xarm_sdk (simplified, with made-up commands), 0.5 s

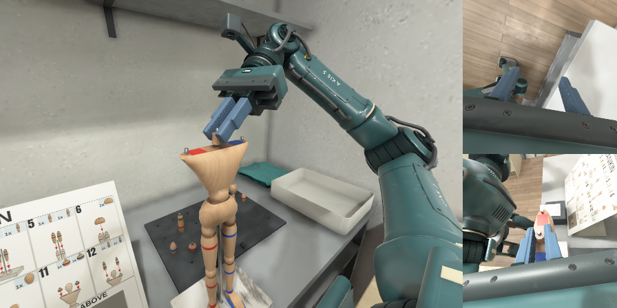R 322 -220 399, -13 77 -62, 99 16 -1, 15. L 182 511 101, 1 0 -100, 99 10 1, 66. Base. Head -40 20. Camera 101 -60 463, 72 -60 -34, -64 -77 0
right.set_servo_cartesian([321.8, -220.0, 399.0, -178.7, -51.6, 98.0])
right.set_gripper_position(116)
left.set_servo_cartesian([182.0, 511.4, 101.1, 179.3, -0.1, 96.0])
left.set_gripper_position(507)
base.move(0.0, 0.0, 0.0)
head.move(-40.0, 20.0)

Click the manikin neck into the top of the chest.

right.set_servo_cartesian([322.3, -220.1, 388.7, -178.7, -51.5, 98.0])
right.set_gripper_position(0)
left.set_servo_cartesian([182.0, 511.4, 101.3, 179.3, -0.1, 95.9])
head.move(-40.0, 20.1)
